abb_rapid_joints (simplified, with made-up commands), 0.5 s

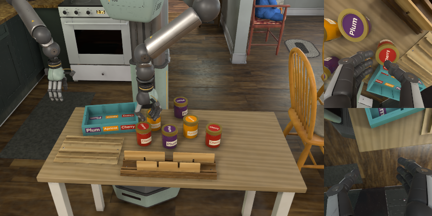R joints 79 54 -113 116 -63 -19 133, 396 -267 938, 1 0 -100, 97 25 1, 91, tips 0 -55 145, 23 54 146, 0 53 147, -23 54 147. L joints 90 41 -124 105 -58 -5 -70, 446 235 941, -6 -1 -100, 74 -67 -4, 26, tips 0 24 145, 23 -19 146, 0 -20 147, -23 -19 147. Torso joints 913. Base. Camera 1441 691 1703, -78 -31 -55, -36 93 -2
T_ROB_R: MoveAbsJ [79.0,54.4,-112.6,115.9,-63.1,-19.5,133.4], v10, fine, tool0;
T_ROB_R: g_MoveTo 90.6;
T_ROB_R: Set_thumb [0.0,-55.2,145.2];
T_ROB_R: Set_index [23.0,53.6,146.4];
T_ROB_R: Set_middle [0.0,53.1,146.7];
T_ROB_R: Set_ring [-23.0,53.6,146.8];
T_ROB_L: MoveAbsJ [89.6,41.0,-123.9,105.0,-57.8,-5.3,-70.2], v10, fine, tool0;
T_ROB_L: g_MoveTo 25.8;
T_ROB_L: Set_thumb [0.0,23.6,144.7];
T_ROB_L: Set_index [23.0,-19.4,146.5];
T_ROB_L: Set_middle [0.0,-19.9,146.6];
T_ROB_L: Set_ring [-23.0,-19.4,146.6];
Set_torso [913.4];
Set_base [0.0,0.0,0.0];

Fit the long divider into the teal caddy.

T_ROB_R: MoveAbsJ [79.0,54.5,-112.6,115.9,-63.1,-19.5,133.3], v10, fine, tool0;
T_ROB_R: g_MoveTo 91.6;
T_ROB_R: Set_thumb [0.0,-55.4,145.2];
T_ROB_R: Set_index [23.0,53.9,146.4];
T_ROB_R: Set_middle [0.0,53.4,146.7];
T_ROB_R: Set_ring [-23.0,53.9,146.8];
T_ROB_L: MoveAbsJ [87.8,39.9,-120.9,79.3,-60.9,7.6,-58.8], v300, fine, tool0;
T_ROB_L: g_MoveTo 23.8;
T_ROB_L: Set_thumb [0.0,21.3,144.9];
T_ROB_L: Set_index [23.0,-20.4,146.5];
T_ROB_L: Set_middle [0.0,-20.9,146.6];
T_ROB_L: Set_ring [-23.0,-20.4,146.6];
Set_base [-0.1,-0.1,0.0];
